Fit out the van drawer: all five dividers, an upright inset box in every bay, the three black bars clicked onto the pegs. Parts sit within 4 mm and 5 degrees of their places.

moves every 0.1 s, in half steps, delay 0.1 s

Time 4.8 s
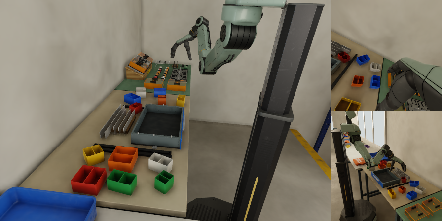C526 R533577635500600500408500540115t519487648i527625649m505626650r484626645e569574561

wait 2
Ri501500500m501500500r500488501
Ri502500500m502500500r500451492
Ri503500500m502500500r502430465
Rm502500500r503441438
Rr504473445
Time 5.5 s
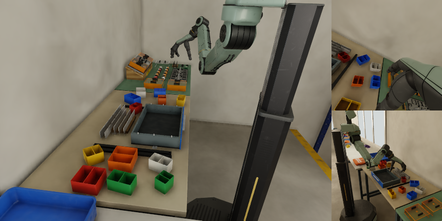C526 R533577635500600500408500540115t519487648i529625649m507626650r483575635e569574561

hold
Rr500500491
hold
B500500501
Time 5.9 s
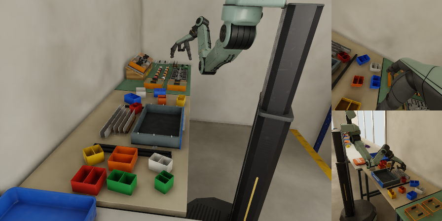C526 R533577635500600500408500540115t519487647i530625649m508626650r487548580e569574561

B500500505
B500500510
B500500514
B500500519
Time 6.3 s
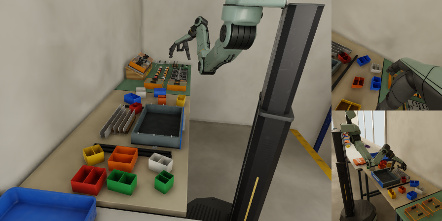C526 R530577634500600500408500538115t519487647i530625649m508626650r487548580e567574561

B500500524
R497500499 B500500528
B500500531
B500500536
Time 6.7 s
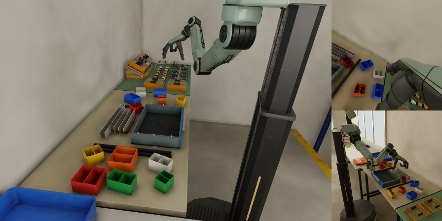C526 R517577628500600500405500531115t519487647i530625649m508626650r487548580e561574559

B500500540
B500500544
B500500547
B500500550
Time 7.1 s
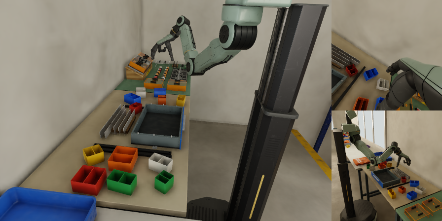C526 R497577617500600500402500519115t519487647i530625649m508626650r487548580e550574554

R499498498 B500500554
B500500557
R499500498 B500500559
R499500498 B500500561
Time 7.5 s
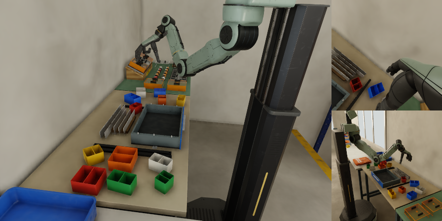C526 R473577599500600500400500502115t519487647i530625649m508626650r487548580e536574546

B500500564
B500500566
B500500567
B500500568
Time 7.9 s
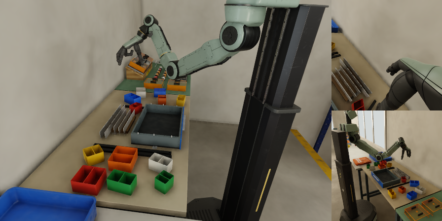C526 R450577572500600500402500482115t519487647i530625649m508626650r487548580e522574533

B500500570
B500500570
R499500498 B500500570
B500500570
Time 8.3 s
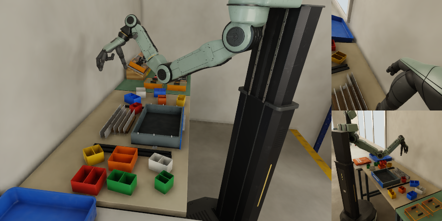C526 R430577539500600500408500462115t519487647i530625649m508626650r487548580e509574516

B500500570
B500500570
B500500569
B500500568
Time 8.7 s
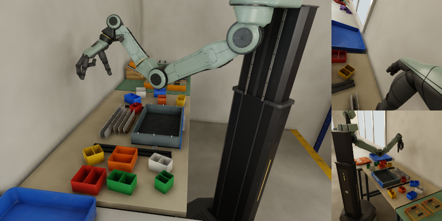C526 R418577502500600500418500443115t519487647i530625649m508626650r487548580e500574497

B500500566
B500500564
B500500562
B500500560
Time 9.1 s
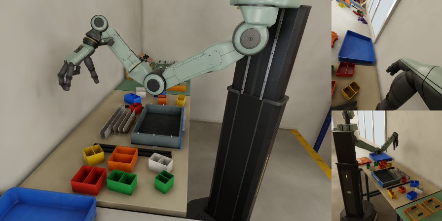C526 R415577466500600500431500428115t519487647i530625649m508626650r487548580e496574477

B500500557
R501500502 B500500554
B500500551
B500500548
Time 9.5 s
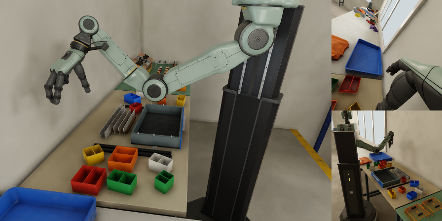C526 R417577436500600500445500417115t519487647i530625649m508626650r487548580e496574460

B500500544
B500500540
R501498502 B500500536
B500500532
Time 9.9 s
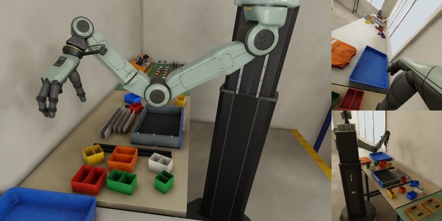C526 R423577413500600500456500410115t519487647i530625649m508626650r487548580e498574446

B500500528
B500500524
B500500519
B500500515
